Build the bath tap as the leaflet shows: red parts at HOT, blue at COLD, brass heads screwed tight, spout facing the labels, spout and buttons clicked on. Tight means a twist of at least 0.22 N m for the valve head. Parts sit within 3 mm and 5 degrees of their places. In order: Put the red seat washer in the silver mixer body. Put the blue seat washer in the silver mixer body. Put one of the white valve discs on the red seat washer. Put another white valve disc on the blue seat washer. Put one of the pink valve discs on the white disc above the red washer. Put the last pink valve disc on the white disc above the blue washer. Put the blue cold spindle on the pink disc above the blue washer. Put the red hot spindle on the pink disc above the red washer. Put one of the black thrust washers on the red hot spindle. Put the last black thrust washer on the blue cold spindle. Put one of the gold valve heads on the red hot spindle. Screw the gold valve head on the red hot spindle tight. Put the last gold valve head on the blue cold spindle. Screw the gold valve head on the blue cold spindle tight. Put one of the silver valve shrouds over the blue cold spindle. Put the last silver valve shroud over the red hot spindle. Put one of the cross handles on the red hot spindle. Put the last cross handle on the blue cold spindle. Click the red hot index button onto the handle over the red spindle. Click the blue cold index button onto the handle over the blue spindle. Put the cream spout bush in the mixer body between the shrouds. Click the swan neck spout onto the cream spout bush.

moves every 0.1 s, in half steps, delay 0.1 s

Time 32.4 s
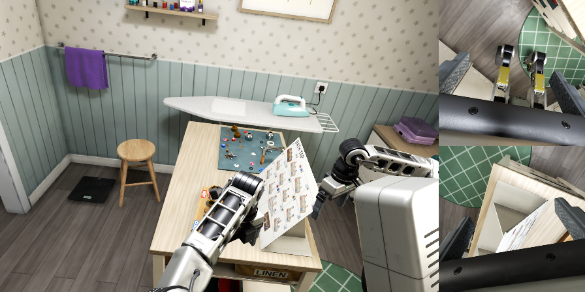C532 R607648405500600500415500448110e677605396 L532653366500600500585500552110e499610303

hold
R500496500 L500496500
R500484500e500484500 L500484500e500484500
R500468500e500466500 L500468500e500466500
R500454500e500456500 L500456500e500456500
R500446500e499454499 L500448500e503454500
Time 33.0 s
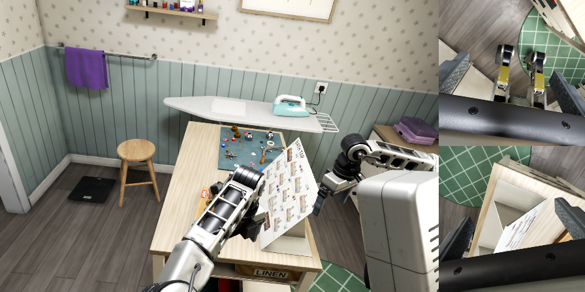C532 R607641405500600500415500448110e677599396 L532646366500600500585500552110e499604303

R500448500e499456499 L500448500e503456500
R500456500e500458500 L500454500e500458500
R500460500e500458500 L500458500e500458500
R500460500e500458500 L500460500e500458500
R500462500e500460500 L500462500e500460500
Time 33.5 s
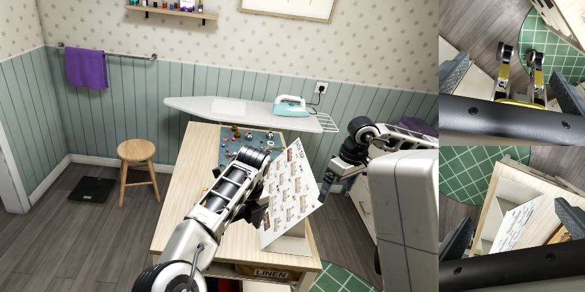C532 R607630405500600500415500448110e677590396 L532635366500600500585500552110e499595303

R500462500e500460500 L500462500e500462500
R500466500e501462501 L500466500e497462500
R500476500e503466503 L500476500e497466500
hold
hold
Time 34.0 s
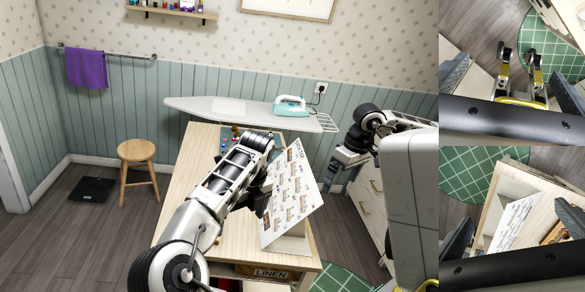C532 R607622405500600500415500448110e677579396 L532627366500600500585500552110e499584303

R500500500
hold
hold
B500500501
B500500507
B500500516
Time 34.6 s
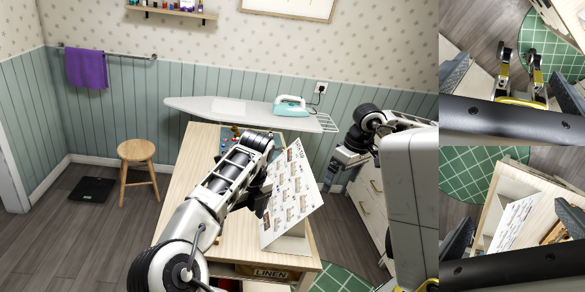C532 R607622405500600500415500448110e677579396 L532627366500600500585500552110e499584303

B500500527
L499500499 B500500537
R497500500 B500500546
L499500499 B500500555
B500500562
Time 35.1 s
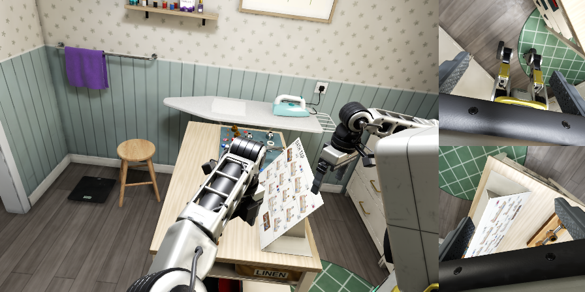C532 R595622404500600500421500439110e667579403 L526627357500600500579500561110e500584291

L499500499 B500500569
B500500574
B500500578
B500500580
B500500581
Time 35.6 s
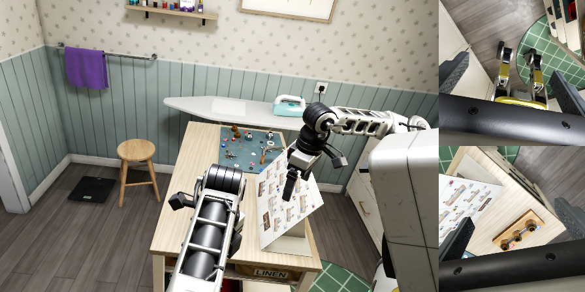C532 R567622395500600500442500419110e633579415 L514627330500600500558500582110e510585256

B500500581
B500500580
B500500577
B500500572
B500500566
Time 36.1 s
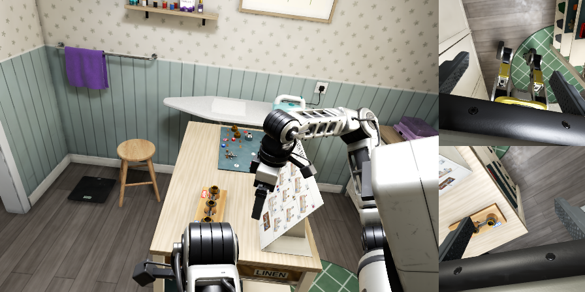C532 R543622378500600500468500405110e600579416 L511627300500600500532500595110e528585228

B500500560
B500500553
B500500544
B500500534
B500500524
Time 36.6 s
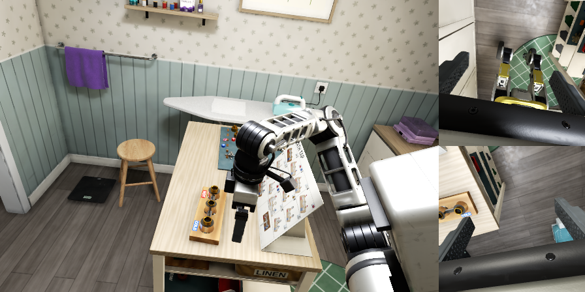C532 R530622364500600500487500401110e582579413 L513627281500600500513500599110e541585216

R501500501 B500500514
L500500503 B501500505
B505500501
B512500499
B521500500
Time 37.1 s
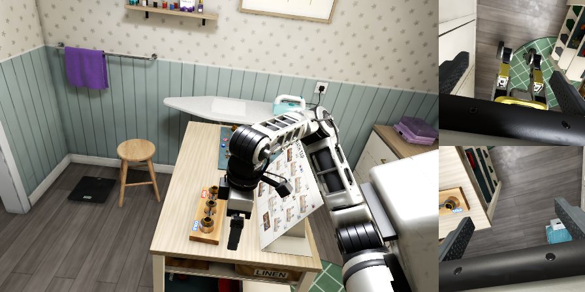C532 R527622360500600500491500400110e576579411 L514627277500600500509500600110e545584213

B528500500
B535500500
R499500501 B541500499
B547500499
B553500500
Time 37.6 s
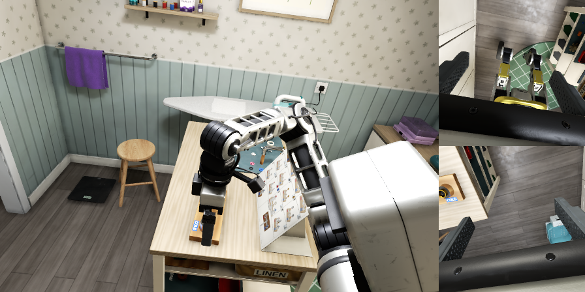C532 R509622362500600500491500400110e556579413 L496627279500600500509500600110e524584215

B558500500
B562500499
B566500499
B569500499
B571500499
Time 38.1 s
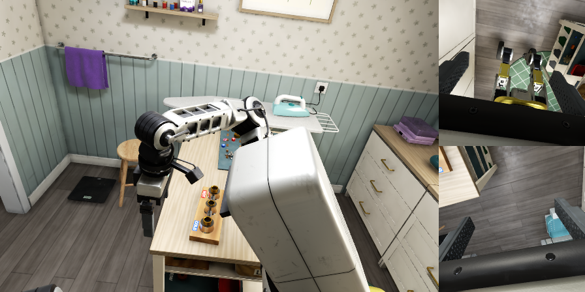C532 R477622365500600500491500400110e522579416 L463627282500600500509500600110e490584218

B572500499
B573500499
B573500499
B572500499
B570500499
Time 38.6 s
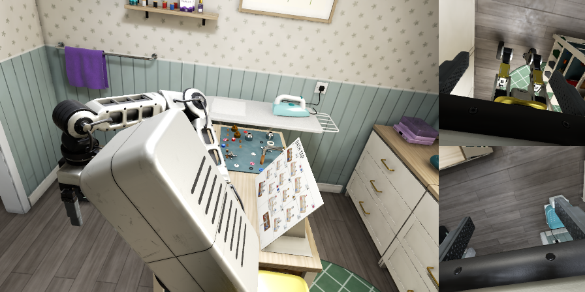C532 R438622369500600500491500400110e484579420 L424627286500600500509500600110e450584222

B567500499
B564500499
B560500500
B556500500
B551500499
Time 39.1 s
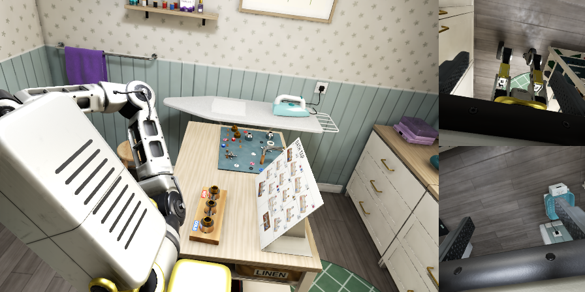C532 R403622372500600500490500400110e451579423 L389627290500600500510500600110e417584225

B545500499
B538500500
B532500500
B525500500
B517500499
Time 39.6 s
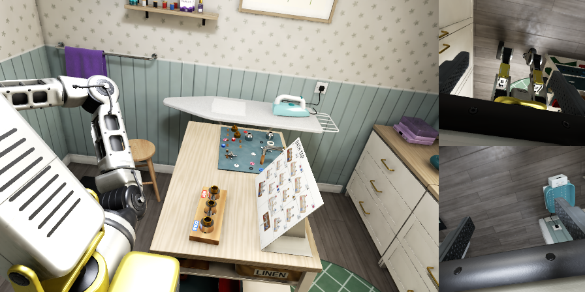C532 R384622374500600500490500400110e434579425 L369627292500600500510500600110e400584227

B510500500
B504500499
B504500495
B508500487
B513499480
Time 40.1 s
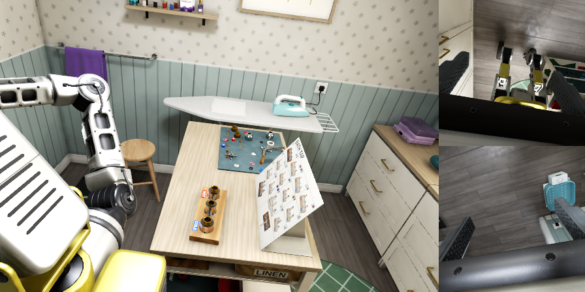C532 R379622376500600500489500401110e429579426 L364627293500600500511500599110e392584229

B518499472
L499500501 B524499465
R501500501 B528499459
B532499453
B536499446
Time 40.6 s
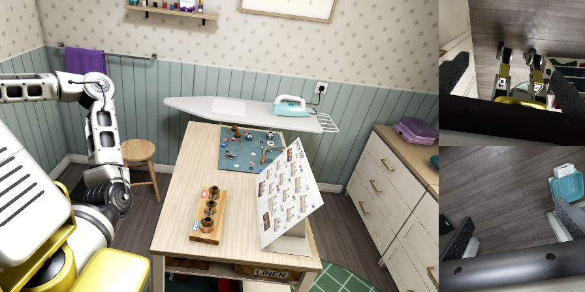C532 R375622388500600500477500403110e432579432 L350627308500600500523500597110e367584242

L500500503 B540498440
B543497435
B546497430
B548497426
R501500501 B550496423
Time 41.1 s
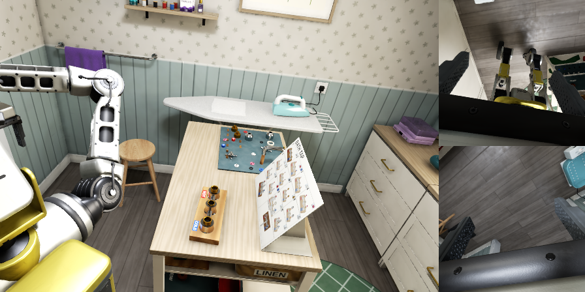C532 R372622411500600500455500411110e438579441 L328627340500600500545500589110e329584273

B552496420
B554496418
B556496416
B556496415
L501500501 B556495414
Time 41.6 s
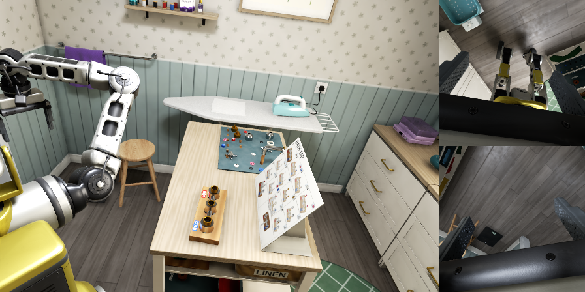C532 R375622438500600500432500426110e446579449 L314627381500600500568500574110e299584312

B556495415
B555496416
B554496418
B552496420
B550496423
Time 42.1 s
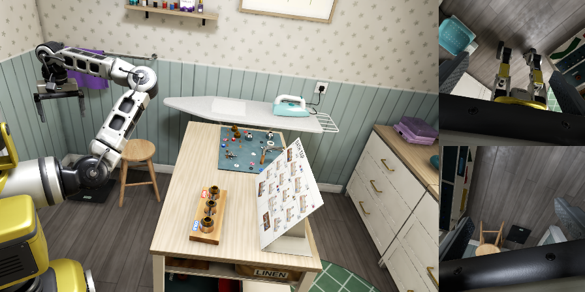C532 R388622467500600500413500451110e459579455 L312627432500600500587500549110e276584370

B548497427
B546498432
B542498436
B538498441
B535498447
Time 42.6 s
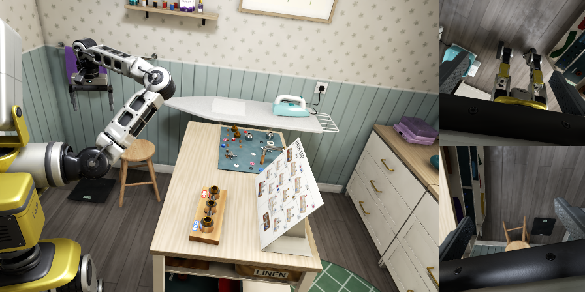C532 R407622489500600500402500478110e472579457 L324627477500600500598500522110e273584432

R500500500 B531498453
B527499459
L499500499 B522500466
B517500474
B512500481
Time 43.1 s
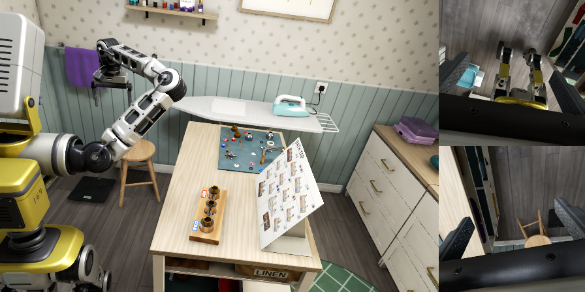C532 R419622497500600500400500493110e478579457 L335627497500600500600500507110e277584457

R499498499 B508500489
L499500499
hold
R499500499
hold
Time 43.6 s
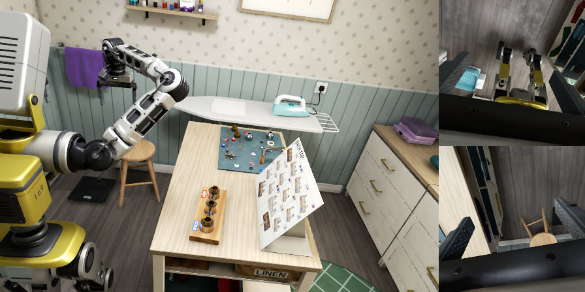C532 R422622499500600500400500496110e479579457 L338627502500600500600500504110e278584464

hold
hold
B504500499
B511500498
B518500497
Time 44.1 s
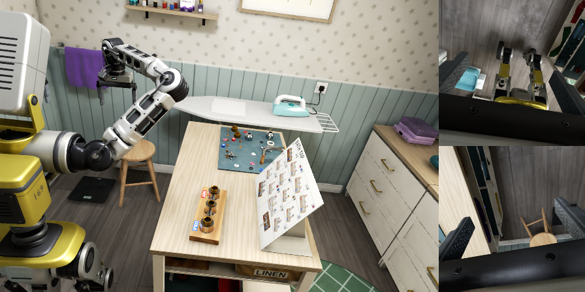C532 R422622500500600500400500497110e479579458 L338627503500600500600500503110e278584466

B525500496
B532500495
B539500494
B545500493
B550499492
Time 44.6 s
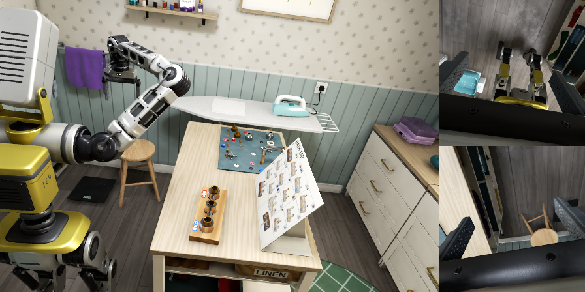C532 R423622513500600500400500498110e479579470 L339627517500600500600500502110e279584480

B555499491
B560499490
B564500490
B567500490
B569499489
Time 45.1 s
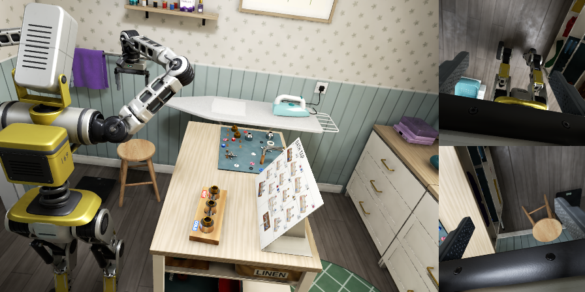C532 R426622545500600500400500502110e481579503 L343627553500600500600500498110e281584522

B571499488
B573499488
B574499488
B573499488
B572500488
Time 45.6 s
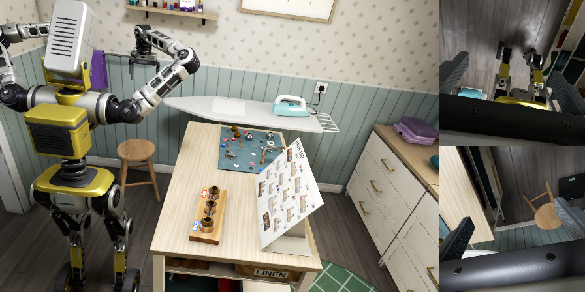C532 R431622578500600500400500506110e484579530 L348627589500600500600500494110e285584556

B570500489
B568499489
B565499490
B562499490
B557500491
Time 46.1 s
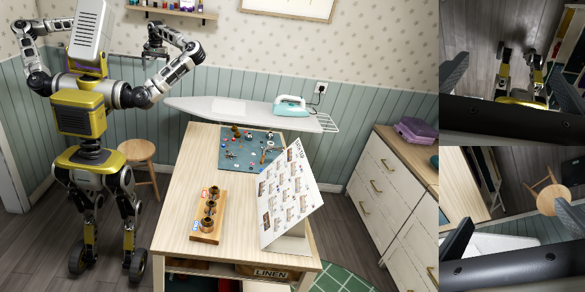C532 R438622616500600500401500510110e489579569 L356627631500600500599500490110e292584605

B552500491
B547500492
B541499493
B535500495
B528500496
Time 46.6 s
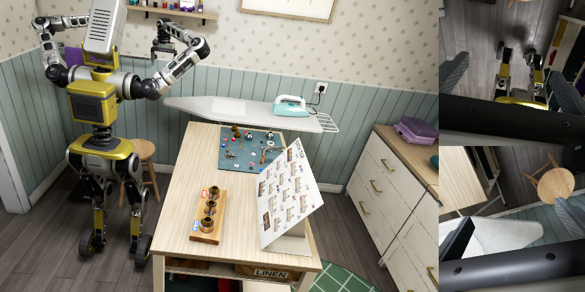C532 R443622638500600500401500513110e492579587 L361627655500600500599500487110e296584627

B521500497
B514500498
B507500499
B502500495
B499500485
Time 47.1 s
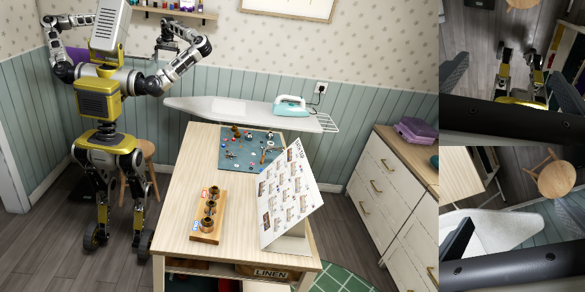C532 R446622648500600500401500514110e494579595 L364627666500600500599500486110e298584639

B499500472
R503500500 L503500500 B500500459
R503500500 B501500447
B501500438
R501500499 B500500431
